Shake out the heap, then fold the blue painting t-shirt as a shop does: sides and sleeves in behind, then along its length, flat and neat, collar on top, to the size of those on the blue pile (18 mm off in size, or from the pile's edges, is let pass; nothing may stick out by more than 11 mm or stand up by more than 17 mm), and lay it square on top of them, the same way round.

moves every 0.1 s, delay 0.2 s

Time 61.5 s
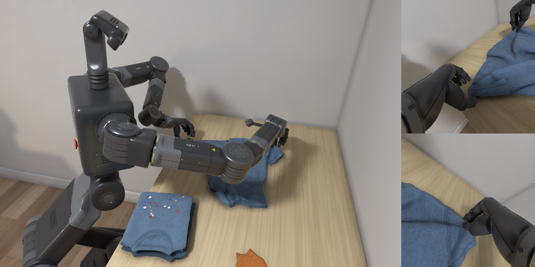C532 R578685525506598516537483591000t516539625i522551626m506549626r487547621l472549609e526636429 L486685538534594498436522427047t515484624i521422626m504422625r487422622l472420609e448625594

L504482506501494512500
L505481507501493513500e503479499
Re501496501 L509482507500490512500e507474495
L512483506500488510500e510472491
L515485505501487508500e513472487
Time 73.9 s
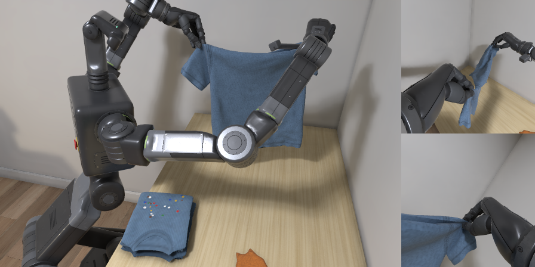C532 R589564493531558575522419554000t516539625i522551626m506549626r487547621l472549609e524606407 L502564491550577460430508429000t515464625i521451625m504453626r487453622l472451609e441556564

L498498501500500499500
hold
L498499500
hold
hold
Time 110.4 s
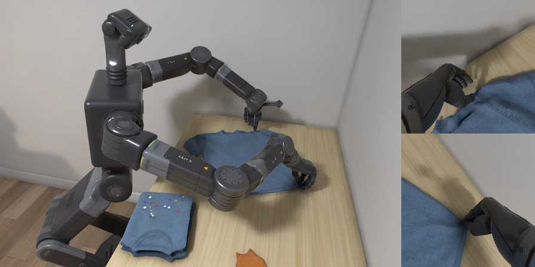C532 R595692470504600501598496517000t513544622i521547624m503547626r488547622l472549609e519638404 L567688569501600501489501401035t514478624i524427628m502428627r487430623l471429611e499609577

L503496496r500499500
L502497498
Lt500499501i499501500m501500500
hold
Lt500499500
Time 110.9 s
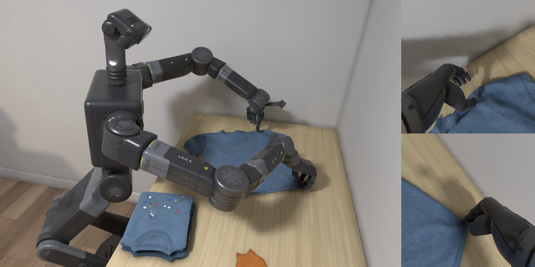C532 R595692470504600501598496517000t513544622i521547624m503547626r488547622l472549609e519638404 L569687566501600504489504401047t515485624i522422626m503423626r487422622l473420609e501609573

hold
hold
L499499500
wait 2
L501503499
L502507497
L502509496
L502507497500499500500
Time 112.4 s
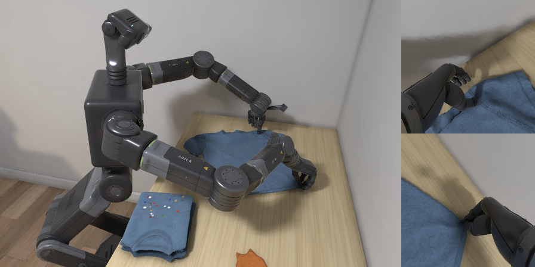C532 R595692470504600501598496517000t513544622i521547624m503547626r488547622l472549609e519638404 L570690565501600503490503401045t515483624i521423626m504423626r487422622l473420609e502612571

L499501500
L499502500
L499503500
L500503500
L500503500
L499503500
hold
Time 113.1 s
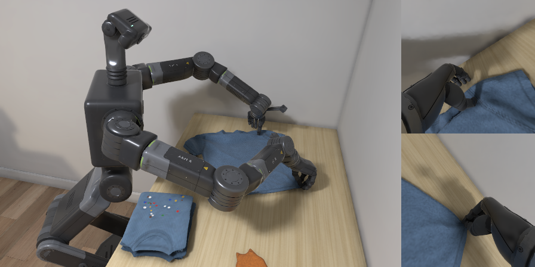C532 R595692470504600501598496517000t513544622i521547624m503547626r488547622l472549609e519638404 L571692565501600503490504401045t514484624i521423626m504423626r487422622l473420609e502613571

hold
Lt501500501
hold
Lt502500501
Lt502501500
Lt501497500i500504500m500503500r500503500l500503500
Lt501494500i500506500m500505500r500505500l500505500
L499503500t501495500i500506500m500505500r500505500l500505500
Lt501494500i500506500m500506500r500505500l500505500
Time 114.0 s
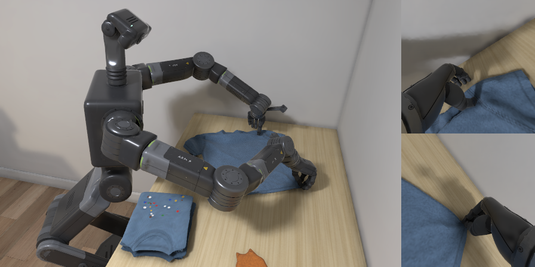C532 R595692470504600501598496517000t513544622i521547624m503547626r488547622l472549609e519638404 L571692565501600503490503401043t514483625i521425626m504424626r487424622l473422609e502613571

Lt501494500i500506500m500506500r500505500l500505500
Li500506500m500506500r500505500l500505500
Lt501494500i500506500m500506500r500505500l500505500
Lt501493500i500507500m500506500r500505500l500505500
Lt501493500i500507500m500506500r500505500l500505500
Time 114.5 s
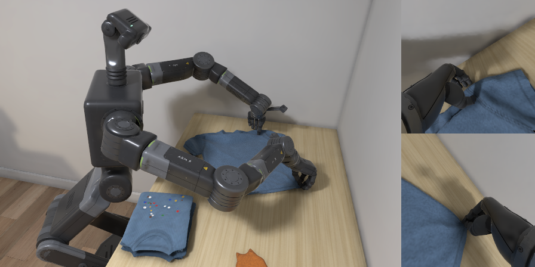C532 R595692470504600501598496517000t513544622i521547624m503547626r488547622l472549609e519638404 L571692565501600503490503401028t514478625i521435626m504434626r487432622l472430609e502613571

Lt501492499i500507499m500506499r500505500l500505500
Lt501492499i500507499m500506499r500505500l500505500
Lt501493500i500506500m500505500r500505500l500505500
L498502501t501494500m500504500r500505500l500505500
Lt501494499i500505499m500505500r500505500l500505500
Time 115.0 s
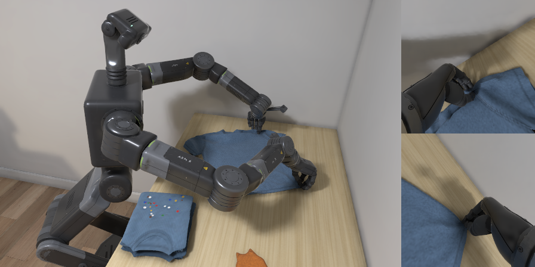C532 R595692470504600501598496517000t513544622i521547624m503547626r488547622l472549609e519638404 L571692565501600503490503401009t514469625i521447626m504444625r487441622l472439609e502613571

L498503502t500492499i500506498m500505500r500505500l500505500
Lm500505500r500506500l500505500
Lt500499500m500506500r500506500l500505500
Lt501490497i499503499m500503498r500505500l501506500
Lt503475491i499511496m500506496
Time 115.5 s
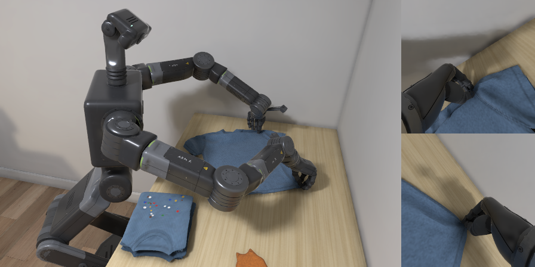C532 R595692470504600501598496517000t513544622i521547624m503547626r488547622l472549609e519638404 L571692565501600503490503401000t515466625i521451625m504449626r487449622l472446609e502613571

Lt505463482i498518492m501509494
L499503501t505461480i497520490m501510494
Lt505461480m501511494
L498503501i497520490
L498503501i497521489
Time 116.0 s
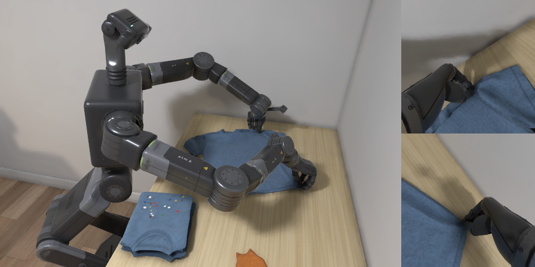C532 R595692470504600501598496517000t513544622i521547624m503547626r488547622l472549609e519638404 L571692565501600503490503401000t514463624i521452625m503450625r487453622l473451609e502613571

Lt506462480m503511495
L498504501
hold
hold
L499503501
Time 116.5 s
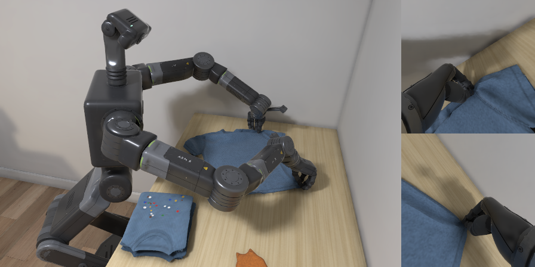C532 R595692470504600501598496517000t513544622i521547624m503547626r488547622l472549609e519638404 L571692565501600503490503401000t515462624i521451625m505451626r487453622l473451609e502613571

hold
hold
hold
L498504501
hold
L498503501
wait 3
L499499501
L499497501500501501500
L500494501499502501500
L501492501498502500500
L503491502498503500500
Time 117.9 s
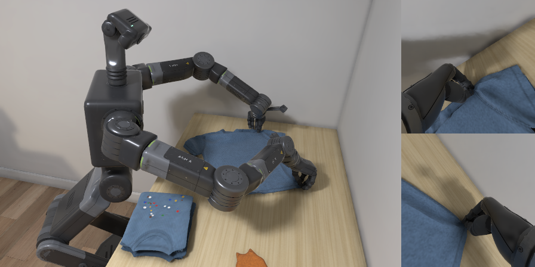C532 R595692470504600501598496517000t513544622i521547624m503547626r488547622l472549609e519638404 L571692565500600503489503401000t515462624i521451625m505451626r487453622l473451609e502613571

L504493502498503500500
L506496503499503500500
L508498503500503500500
L508500503500504500500
L508500503500504500500
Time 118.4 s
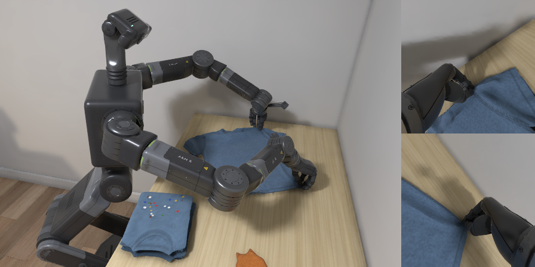C532 R595692470504600501598496517000t513544622i521547624m503547626r488547622l472549609e519638404 L574689566500600500483500401000t515461624i521451625m505451626r487453622l473451609e502612572

L507500503500503500500
L506500502
hold
hold
hold
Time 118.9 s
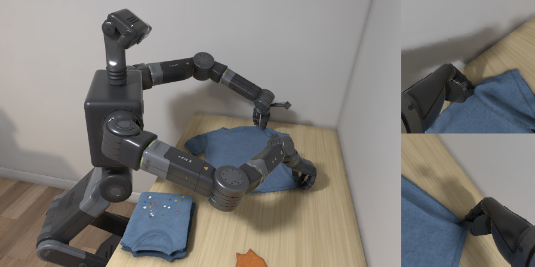C532 R595692470504600501598496517000t513544622i521547624m503547626r488547622l472549609e519638403 L577689567499600500479500402000t515461624i521451625m505451626r487453622l473451609e503614570

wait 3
L499500500t505467484i498518492m500508495r500498500l499497500
Lt502488495i499500499m499493499r499489501l498491501
L499501500500501500500t501514500i500480501m498480500r499478502l497476501
L499501500t501523501i501474500m499476501r500478500l501473500
Lt501526500i500476499m500483499r501486499
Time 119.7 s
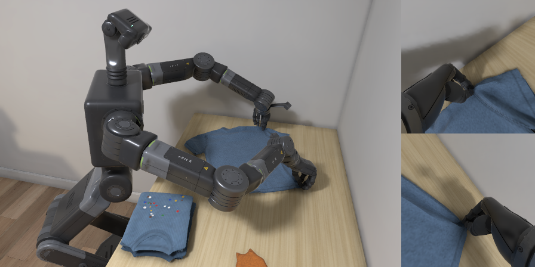C532 R595692470504600501598496517000t513544622i521547624m503547626r488547622l472549609e519638403 L577690567500600500479500402002t515461623i521445626m504442625r486441623l470440610e503614570

Lt500513500i500488499m500490499r501491498l502491499
Lt500503500r501493499
hold
Lr500498500
hold
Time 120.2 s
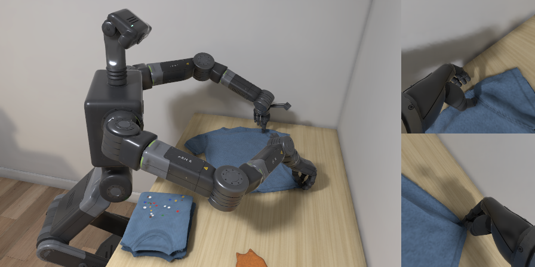C532 R595692470504600501598496517000t513544622i521547624m503547626r488547622l472549609e519638403 L577690567499600500478500402046t515484625i521422625m504423625r488423621l472420610e502614571

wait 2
L500489499500502500500
L501480499500505499500
L503473499500508499500
L503474498500511500500e496482506
L505480496501514500500
L506487495502516500500
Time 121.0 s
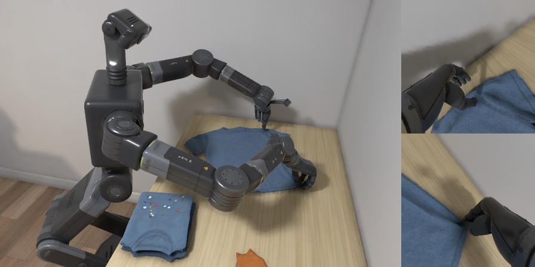C532 R595692470504600501598496517000t513544622i521547624m503547626r488547622l472549609e519638403 L578684567500600501472501404046t515484625i521422625m504423625r488422621l472420610e501610573

L507493495502518500500
L508493495502519500500
L508494495502518500500
L508494494502518500500
L508495493501518500500e498496503
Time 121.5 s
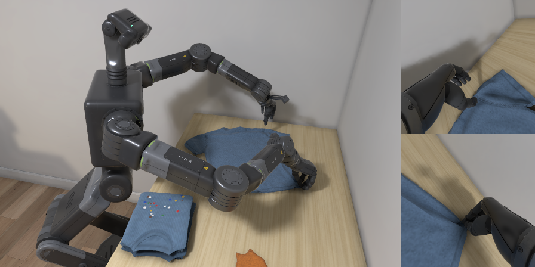C532 R595692470504600501598496517000t513544622i521547624m503547626r488547622l472549609e519638403 L582677565500600504444503417046t515484625i521422625m504423625r488422621l472420610e499605576

L509495493502518500500
L509496493502518500500
L509497492502519500500
L510497492501518500500
L511497491502518499500
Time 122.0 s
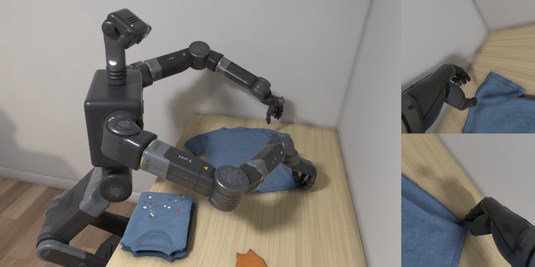C532 R595692470504600501598496517000t513544622i521547624m503547626r488547622l472549609e519638404 L586675562501600507422505437046t515484625i521422625m504423625r488422621l472420610e498604577

L511497491502518499500
L511497491502518500500
L512498490502518500500e503505496
L513499489501518500500e503504494
L512499490501517500500
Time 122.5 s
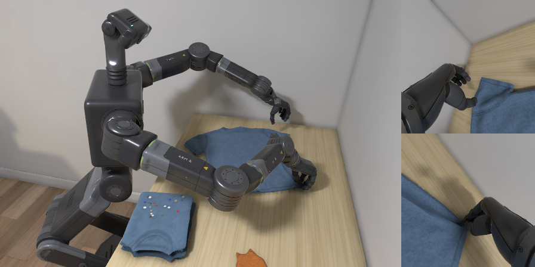C532 R595692470504600501598496517000t513544622i521547624m503547626r488547622l472549609e519638404 L592674557504600509406507465046t515484625i521422625m504423625r488422621l472420610e498605578

L511498492501515499500
L508499493501512499500
L506498494501508499500
L503499496501504500500
hold
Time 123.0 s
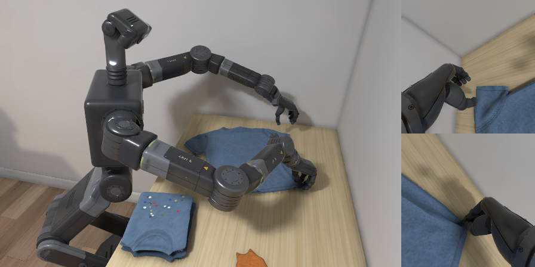C532 R595692470504600501598496517000t513544622i521547624m503547626r488547622l472549609e519638403 L599674553507599510400507494046t515484625i521422625m504423625r488422621l472420610e500609575

hold
hold
L501502500500502500500
L503506499500503500500
L504512498500505501500
L505515498500507501500
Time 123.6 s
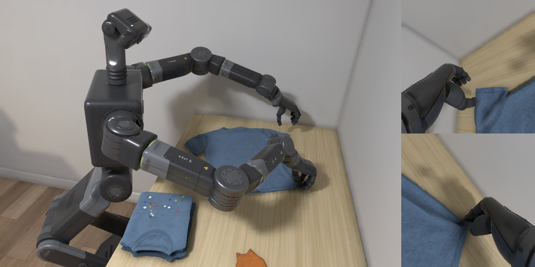C532 R595692470504600501598496517000t513544622i521547624m503547626r488547622l472549609e519638403 L600675552507599511400507498046t515484625i521422625m504423625r488422621l472420610e501610574

L505519498500508501500
L504521499500508501500
L502521499500507500500
L501519500500505500500
L500515500
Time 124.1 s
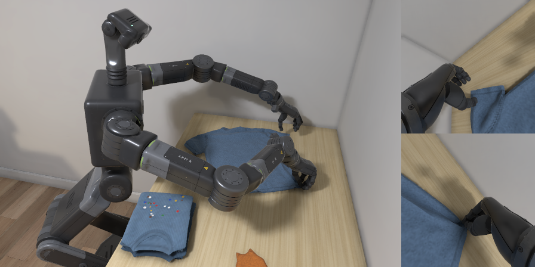C532 R595692470504600501598496517000t513544622i521547624m503547626r488547622l472549609e519638403 L602683551506599510401505509046t515484625i521422625m504423625r488422621l472420610e502617572

L499511500500501500500
L499505500
hold
hold
L499499500
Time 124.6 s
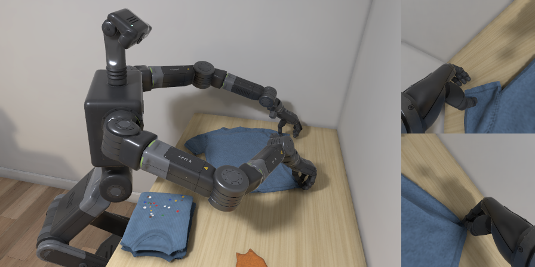C532 R595692470504600501598496517000t513544622i521547624m503547626r488547622l472549609e519638403 L603690551506599510401505514046t515484625i521422625m504423625r488422621l472420610e502623570

hold
L499500500
L499501500
L499502500
L499502500
L499502500
L499502500
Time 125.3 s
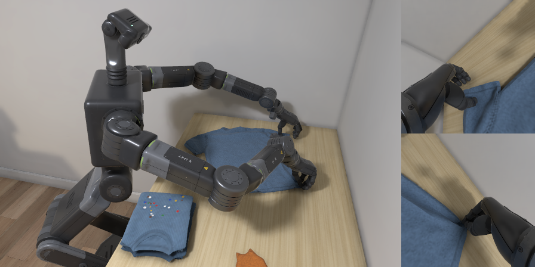C532 R595692470504600501598496517000t513544622i521547624m503547626r488547622l472549609e519638403 L603691551506599510401505514046t515484625i521422625m504423625r488422621l472420610e503624570

L499503501
L499503501
Rt507530483
L499504500t500499499
hold
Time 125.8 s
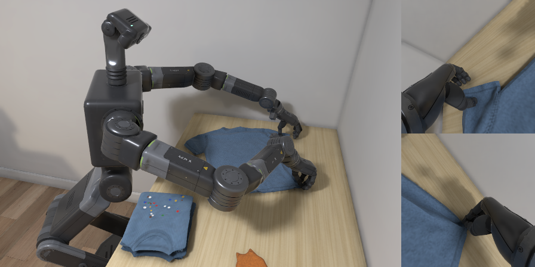C532 R595692470504600501598496517000t513545622i521547624m503547626r488547622l472549609e519638404 L603692551506599510401505514046t515484625i521422625m504423625r488422621l472420610e503624569

hold
L499503501
Lt500498500
hold
Lt500497500i500502500m500502500r500503500l500501500
Lt500495500i500505500m500504500r500505500l500503500
Lm500504500r500505500l500503500
Li500504500m500504500r500505500l500504500
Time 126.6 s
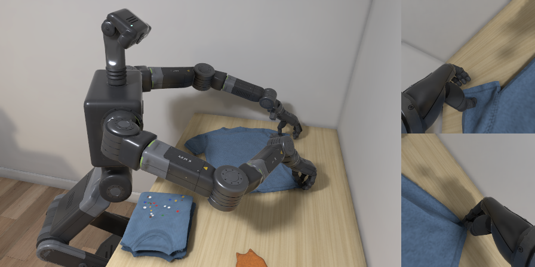C532 R595692470504600501598496517000t513545622i521547624m503547626r488547622l472549609e519638404 L603692551506599510401505514043t514483624i521425625m504425625r488425621l472422610e503625569

Lt501496500i500504500m500504500r500505500l500504500
Li500504500m500504500r500505500l500504500
Li500504500m500504500r500505500l500504500
Lt501496500i500504500m500504500r500505500l500504500
Li500504500m500504500r500505500l500505500
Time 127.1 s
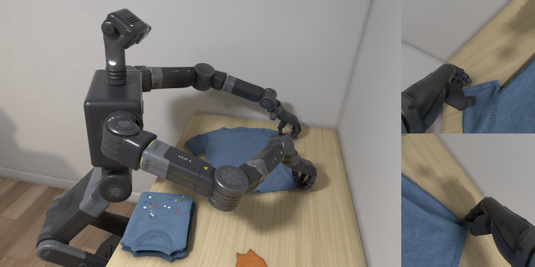C532 R595692470504600501598496517000t513545622i521547624m503547626r488547622l472549609e519638404 L603692551506599510401505514035t514481624i521431625m504431625r488432621l472427610e503625569

Lt501496500i500504500m500504500r500505500l500505500
Li500504500m500504500r500505500l500506500
Lt501496500i500504500m500504500r500505500l500506500
Lt501496500i500504500m500504500r500505500l500506500
Lt501495500i500505500m500504500r500505500l500506500
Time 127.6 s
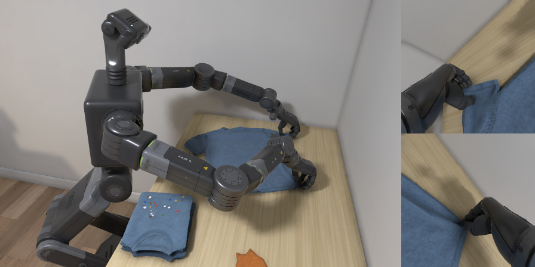C532 R595692470504600501598496517000t513545622i521547624m503547626r488547622l472549609e519638404 L603692551506599510401505514026t514478624i521437625m504437625r488440622l472435610e503625569

L499504501i500505500m500504500r500505500l500506500
Lt501495500i500505500m500504500r500505500l501506500
Lt501495500i500505500m500505500r500505500l501506500
L498503500t501495500i500505500m500505500r500505500l500506499
Lt501494500i500505500m500505500r500504500l500505499
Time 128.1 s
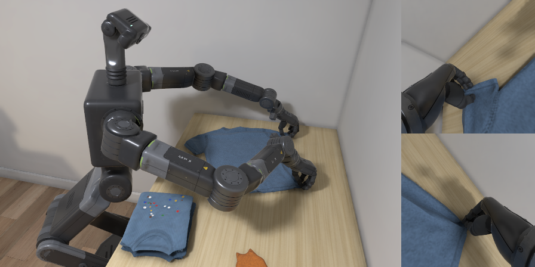C532 R595692470504600501598496517000t513545622i521547624m503547626r488547622l472549609e519638404 L603692551506599510401505514013t514473624i521445626m504444625r487449622l473446610e503625569

L499504500t501494500i500506499m500505500
Lt501494500i500506498m500505500
Lt501494500i500504499m500505500
Lt501493500m500503500
Lt502492498m500502499
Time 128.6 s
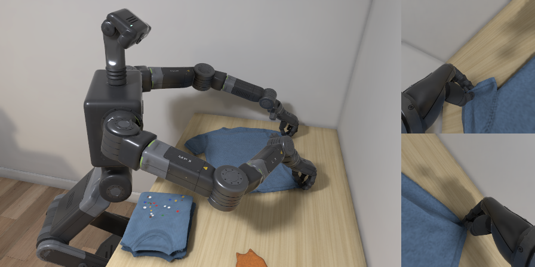C532 R595692470504600501598496517000t513545622i521547624m503547626r488547622l472549609e519638404 L603692551506599510401505514001t514468624i521452625m504451625r487453622l472451609e503625569

L499503501t504477492i499510496m501506497
Lt506465484i498518491m501510494
Lt506462481i497520490m501511494
L498503500
hold
